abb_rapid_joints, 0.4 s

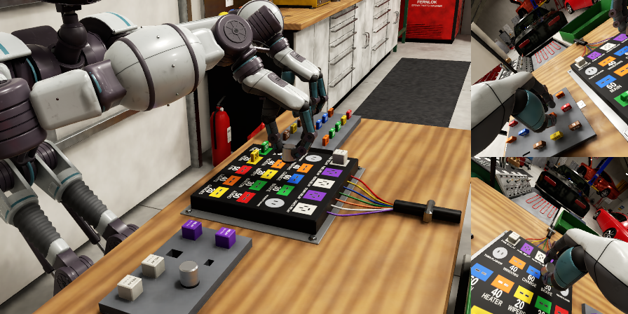R joints 132 34 -83 102 -117 81 -117, 823 -19 117, 2 0 -100, 99 11 2, 20, tips 21 38 153, 34 78 154, 8 79 154. L joints 134 67 -86 124 62 -79 65, 712 281 90, 5 1 -100, -99 -11 -5, 15, tips 22 -40 153, 34 -76 154, 9 -76 154. Torso joints 271. Base. Camera 1289 -915 525, -51 76 -39, 84 54 -4
T_ROB_R: MoveAbsJ [132.4,33.9,-83.2,102.0,-117.0,80.5,-117.3], vmax, fine, tool0;
T_ROB_R: g_MoveTo 20.5;
T_ROB_R: Set_thumb [21.4,37.7,153.0];
T_ROB_R: Set_index [34.0,78.2,154.4];
T_ROB_R: Set_middle [8.3,79.0,154.2];
T_ROB_L: MoveAbsJ [133.7,67.0,-86.2,123.9,62.4,-79.2,64.8], vmax, fine, tool0;
T_ROB_L: g_MoveTo 15.2;
T_ROB_L: Set_thumb [21.5,-40.1,153.2];
T_ROB_L: Set_index [33.5,-75.6,154.3];
T_ROB_L: Set_middle [8.7,-75.8,154.2];
Set_torso [271.0];
Set_base [0.0,0.0,0.0];

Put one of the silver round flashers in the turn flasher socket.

T_ROB_R: MoveAbsJ [132.5,22.8,-83.8,97.1,-119.2,82.9,-111.7], vmax, fine, tool0;
T_ROB_R: g_MoveTo 5.8;
T_ROB_R: Set_thumb [22.6,53.0,148.7];
T_ROB_R: Set_index [32.7,70.8,152.3];
T_ROB_R: Set_middle [8.8,71.7,151.9];
T_ROB_L: MoveAbsJ [130.9,76.0,-83.8,119.7,65.0,-73.1,52.7], vmax, fine, tool0;
T_ROB_L: g_MoveTo 15.0;
T_ROB_L: Set_thumb [21.7,-40.4,153.0];
T_ROB_L: Set_index [33.6,-75.4,154.3];
T_ROB_L: Set_middle [8.4,-75.5,154.1];
Set_base [-0.1,0.1,0.0];
